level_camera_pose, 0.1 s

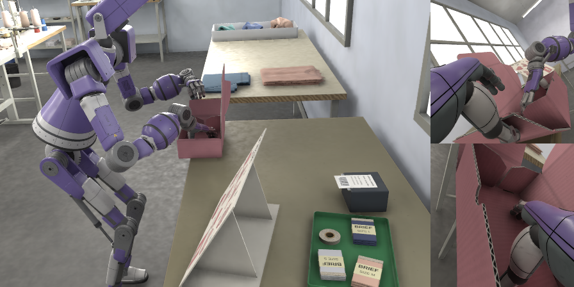R -109 782 1624, 2 100 1, 61 -3 79, 96, tips 16 -37 105, 21 130 107, 4 131 108, -13 131 104. L -119 663 1860, 22 65 -72, -19 76 63, 69, tips 16 -4 124, 21 -88 126, 4 -88 125, -12 -88 122. Base. Camera 1579, -2 43 90, 100 5 0
R473696656502600501561497579096t500500500i500500500m500500500r500500500 L470666715522565428481576563069t500500500i500500500m500500500r500500500 B500500500

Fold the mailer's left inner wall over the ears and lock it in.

R472698656500600500561500579096t503503502m502486507 L473660707516572432485570570066t499497500
